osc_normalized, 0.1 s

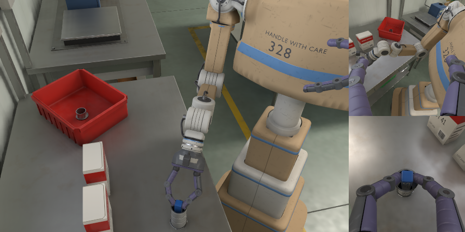R 539 -133 101, 71 19 -68, 27 -96 2, 15, tips 0 -16 146, 0 16 146. L 298 72 494, -12 -90 -42, -97 2 25, 126, tips 0 75 146, 0 -74 147. Camera 939 106 860, -62 -40 -68, -54 84 0

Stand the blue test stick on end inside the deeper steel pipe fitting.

[0.000, 0.000, 0.000, 0.000, 0.000, 0.000, 0.71, 0.000, -0.018, 0.004, 0.000, 0.018, 0.004, 0.000, 0.000, 0.000, 0.000, 0.000, 0.000, -1.00, 0.000, 0.000, 0.000, 0.000, 0.000, 0.000]
